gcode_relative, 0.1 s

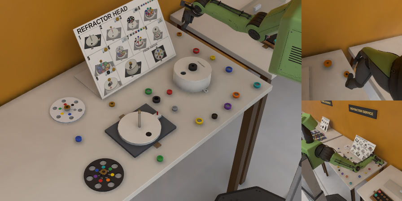R 656 -410 54, 28 21 -94, 45 -89 -6, 21, tips 17 22 106, 17 72 107, 6 44 74, -10 40 66. Base. Camera -100 1177 1286, 36 -62 -70, -86 -51 1

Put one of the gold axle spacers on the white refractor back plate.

G91 G1 X-0.6 Y-0.1 Z-3.1 A0.0 B0.0 C0.0 S20.8
